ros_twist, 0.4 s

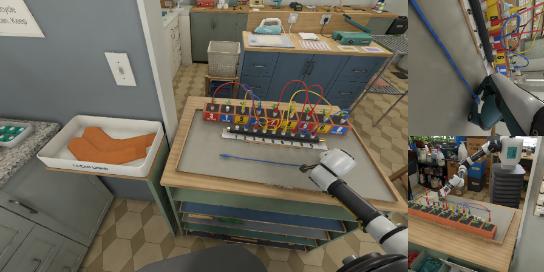R 348 -642 13, -24 -49 -84, 92 -38 -4, 10, tips 17 29 106, 17 65 108, 6 43 74, -10 40 66, -21 39 59. Base. Head -13 45. Camera 77 -24 644, 68 -16 -72, -23 -97 0

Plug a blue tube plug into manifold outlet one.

twist: {linear: {x: 0.000, y: 0.000, z: 0.000}, angular: {x: 0.00, y: 0.00, z: 0.00}}
gripper: {position: 0.002}
thumb: {thumb_x: 0.000, thumb_y: 0.012, thumb_z: -0.001}
index: {index_x: 0.003, index_y: -0.018, index_z: 0.001}
middle: {middle_x: 0.000, middle_y: 0.000, middle_z: 0.000}
ring: {ring_x: 0.000, ring_y: 0.000, ring_z: 0.000}
little: {little_x: 0.000, little_y: 0.000, little_z: 0.000}
cmd_vel: {linear: {x: 0.000, y: 0.000}, angular: {z: 0.000}}
head: {pan: 0.00, tilt: 0.00}
